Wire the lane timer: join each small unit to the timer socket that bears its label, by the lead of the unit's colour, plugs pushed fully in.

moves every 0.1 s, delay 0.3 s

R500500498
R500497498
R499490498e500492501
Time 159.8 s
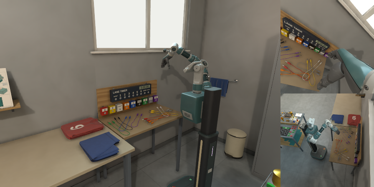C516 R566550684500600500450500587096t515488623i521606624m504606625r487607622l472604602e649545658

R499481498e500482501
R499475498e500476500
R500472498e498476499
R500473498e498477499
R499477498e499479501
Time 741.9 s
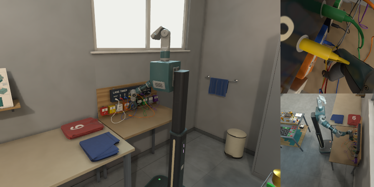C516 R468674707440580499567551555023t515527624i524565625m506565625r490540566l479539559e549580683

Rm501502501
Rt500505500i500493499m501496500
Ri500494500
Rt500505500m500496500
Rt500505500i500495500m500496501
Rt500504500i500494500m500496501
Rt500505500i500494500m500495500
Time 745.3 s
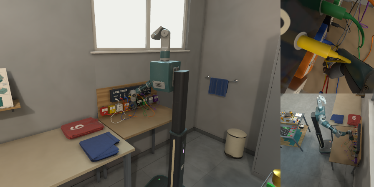C516 R468674706440580499566551555015t515531624i524560626m505562624r490540562l479539557e549580683

R510488501i500505500
R511484500i500503501m501505502
R512480499m501504502
R513478497m501503502
R514479495i501500500m501501501
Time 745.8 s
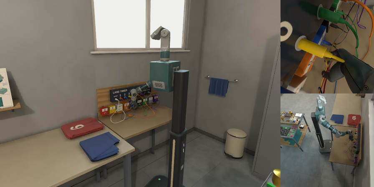C516 R470670706440580499566551555031t515525624i523571624m506571624r490540566l479539560e553577685

R513480493i501499500
R510485493i500498501m500500501
R505492496m500500501
Ri500498500m500498500
Rm500497499
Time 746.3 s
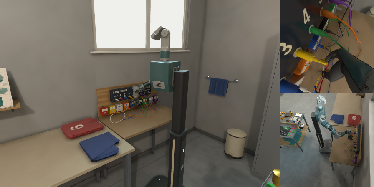C516 R476661704440580499567551555031t515525624i524571625m507571626r490540566l479539560e561571689

hold
Rm499498499
hold
hold
hold
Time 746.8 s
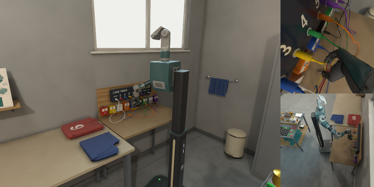C516 R477660703440580499567551555029t515525624i524569625m507569626r490540566l479539560e561571689

hold
R503498494501497497500
R505496488503495494500
R507495481505493490500
R508496477507491488500e487495500
R508498475508490487500
R508502475508490487500
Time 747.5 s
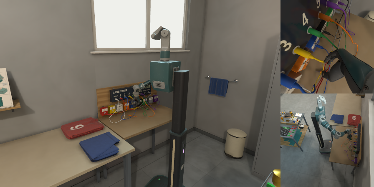C516 R478659701445583498567545559028t515525624i524569625m506568625r490540566l479539560e560570689

R508507476508490487500
R507512477508490487500
R504517480509491487500
R501521484509491488500
R495528492506493489500
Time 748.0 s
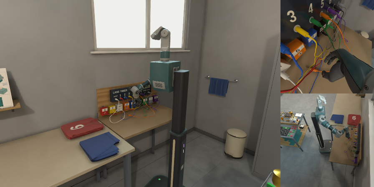C516 R483661689465594503562521575028t515525624i524569625m506568625r490540566l479539560e551571687

R489532501503495491500
R486527508501498494500
R486517511499499496500
R491507507499500498500
hold
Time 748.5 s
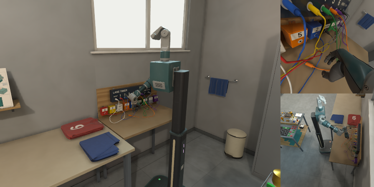C516 R482675685483598510554501584028t515525624i524569625m506568625r490540566l479539560e538580679

R500499499
hold
hold
hold
R493505503i500499500
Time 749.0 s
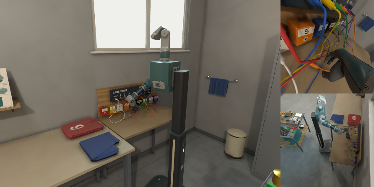C516 R479678688485599509554500584028t515525624i524569625m506568625r490540566l479539560e535581677

R487510508500499500500t501507499i499496499m500496499r500500499l500500499
R485514510t500501500i500499500m500499500r499500500l500499500
R487515509500499500500t501508498i499496499m500496499r500500499l500500499
R491516506t499498501i500501501m500501501r500500501l500500501
R495514503501499501500
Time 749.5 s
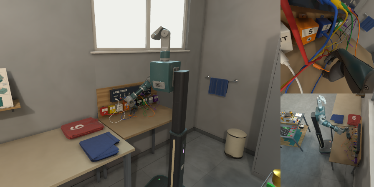C516 R474681691485599509554500584023t516529624i523566625m506566625r490540565l479539559e532583673

R499510500
R500506499500499500500
Rt500499500
Rm501503501l500500499
hold
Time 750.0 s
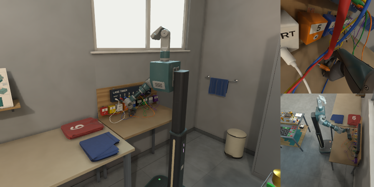C516 R471687694485598509552500585025t515527625i523567626m506565624r490540566l478539560e529587669

Rm501504502
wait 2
R499502498501499500500t500505500i500494500m500498502
R498501498503499499500
R499501498503499499500i500493499m500497501
R499502497502499499500t500505500i500493500m500496501
Ri500494500m500496500
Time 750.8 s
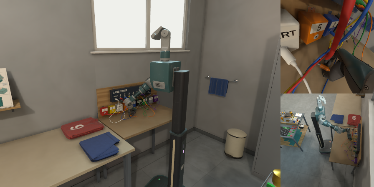C516 R471687694486598510552499586021t515529624i524564626m506565624r490540566l478539559e528588668

Rt500499500i500499500m500496500
R501503498i500501499m500495500
Rt501502500i500496499m500499500
Rt501510498i499492498m500497499r500500498l501500499
Rt502518495i498489497m499495497r500500497l501500497
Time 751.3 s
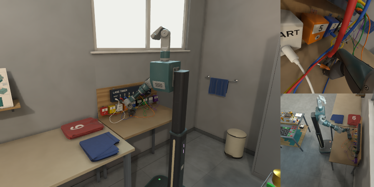C516 R471687694487598512551496586013t514532625i524559626m506560625r490540566l478539559e527588667

Rt503522492i497488496m499492496
Rr500500497
R503502497r500500497l501501498
R509497492500502501500l501501498
R517492485499505503500r500500497l500501498
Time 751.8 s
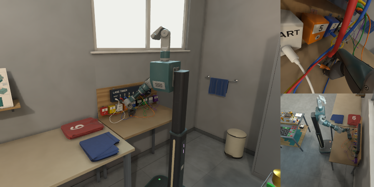C516 R471687694487598512551496586009t514534624i524557626m506559625r490540564l479539557e527588667

R526483478498508504500
R531476474497510506500r500501497l500500498
R529471476495511508500
R524469481492511510500r500501498l500501498
R516465488490510511500
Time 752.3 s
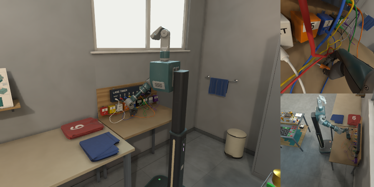C516 R478683687483598511558500582009t514534624i523557626m506559625r490540560l479540554e536584675

R511463494490509513500r500501498l500501498
R503463503490509514500
R496467511490510514500
R487475519491510513500i498488495r499502499
R482484524492509513500
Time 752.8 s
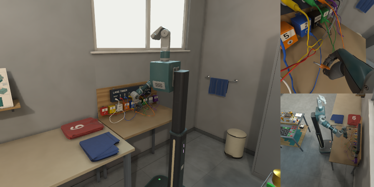C516 R487666681465594501569525568009t514534624i523557626m506559625r490541557l478541551e554574687

R478498528495508511500
R477511529497506508500
R479526525500503505500
R483534519502502503500
R491534510
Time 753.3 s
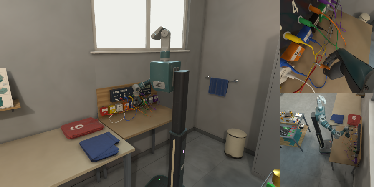C516 R478658692445584496570548552009t514534624i524557626m506559625r490543556l478542551e559572688

R496527503502501501500
R500515500
hold
hold
hold
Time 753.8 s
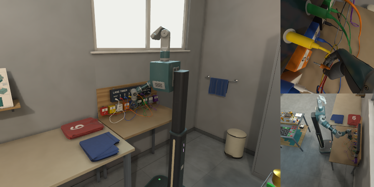C516 R471672700442581499570551551009t514534624i524557626m506559625r490543556l478542551e552579684

hold
R496500503500501500500
R493500508500502500500
R492500509500502501500
R493500508500502501500
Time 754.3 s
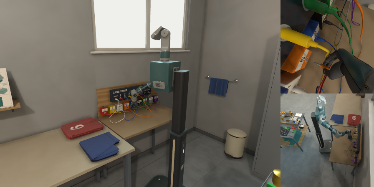C516 R471673701442581500570550551009t514534624i524557626m506559625r490543556l478542551e552580684

R494499505
R495499504
R496499503
R497499503
hold
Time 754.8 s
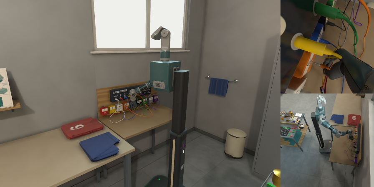C516 R468673705441581501571551549009t514534624i524557626m506559625r490543556l478542551e548580683

hold
hold
R499500500
hold
hold
hold
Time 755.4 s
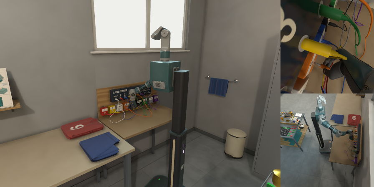C516 R467673706441581501571551549009t514534624i524557626m506559625r490543556l478542551e548580682

R501497501
R502495502
R501495503501500500500
R500496503502501501500
R499497503502502502500
R498497503502501502500
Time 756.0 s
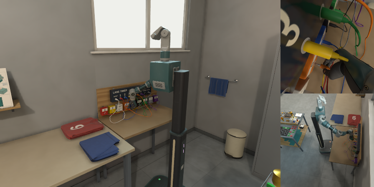C516 R467672707441581501571551549009t514534624i523556626m506559624r490543556l478542551e548580683

R497498504502501501500
R497499504
R497499503
hold
hold
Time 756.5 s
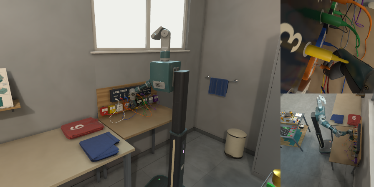C516 R467671708440580504571551549008t513534624i523555625m506559624r490543556l478542551e548580683

R499499501e498497501
R501499499
R500498500
R499498501
R499499502
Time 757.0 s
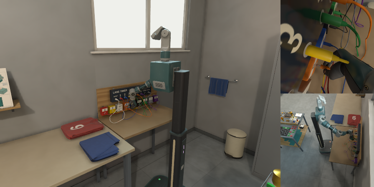C516 R467671708440580505571551549008t512534624i523555625m506559624r490543556l478542551e548579683

hold
R498500501
R498501501
R498502501
hold
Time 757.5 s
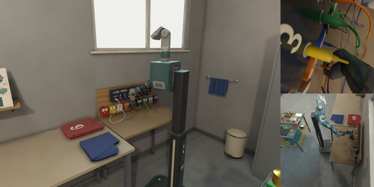C516 R467671709440580504571551549008t512534624i523555625m506559624r490543556l478542551e547579683

R498500502
R498499503
hold
hold
R498498502
R499497502
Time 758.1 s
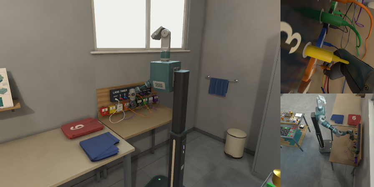C516 R467671709440580504571551549008t512533624i523555625m506558624r490543556l478542551e547579683

R498497501501500501500
R497498500
R497500500
R498501501
R499501501
R499502502
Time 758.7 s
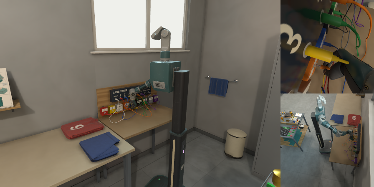C516 R467671709440580505571551549008t512534624i523555625m506558624r490543556l478542551e547579683

R500501502
R500500503
R500499503
R500498503
R499497502
